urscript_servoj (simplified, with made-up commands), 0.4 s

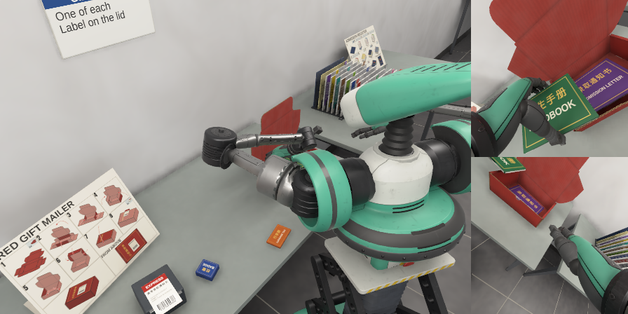R joints 106 87 -106 118 93 -51 -10, 446 -302 149, -5 -4 -100, 79 62 -6, 30, tips 55 104 74, 27 143 97, 5 154 102, -18 145 98, -40 123 85. L joints 103 40 -108 124 52 -92 119, 451 110 134, 3 -2 -100, -86 -51 -1, 96, tips 14 15 121, 21 -110 121, 4 -111 122, -12 -110 120, -28 -106 101. Torso joints 251. Base. Camera -478 521 930, 79 -19 -59, -27 -96 -6
right: servoj([1.8466, 1.5206, -1.8517, 2.0517, 1.6193, -0.8825, -0.1702])
right: rq_move(176)
right: set_thumb([0.055, 0.104, 0.074])
right: set_index([0.027, 0.143, 0.097])
right: set_middle([0.005, 0.154, 0.102])
right: set_ring([-0.018, 0.145, 0.098])
right: set_little([-0.040, 0.123, 0.085])
left: servoj([1.8053, 0.6948, -1.8844, 2.1671, 0.9110, -1.6044, 2.0830])
left: rq_move(0)
left: set_thumb([0.014, 0.015, 0.121])
left: set_index([0.021, -0.110, 0.121])
left: set_middle([0.004, -0.111, 0.122])
left: set_ring([-0.012, -0.110, 0.120])
left: set_little([-0.028, -0.106, 0.101])
set_torso([0.251])
set_base([0.000, 0.000, 0.0000])

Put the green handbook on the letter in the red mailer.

right: servoj([1.8471, 1.5214, -1.8514, 2.0520, 1.6207, -0.8827, -0.1709])
right: rq_move(177)
right: set_middle([0.005, 0.153, 0.102])
right: set_little([-0.040, 0.122, 0.085])
left: servoj([1.7609, 0.3912, -1.8282, 1.7679, 0.9675, -1.5669, 2.0297])
left: set_thumb([0.013, 0.005, 0.123])
left: set_index([0.021, -0.098, 0.125])
left: set_middle([0.004, -0.108, 0.122])
left: set_ring([-0.011, -0.103, 0.122])
set_base([0.000, 0.000, -0.0005])
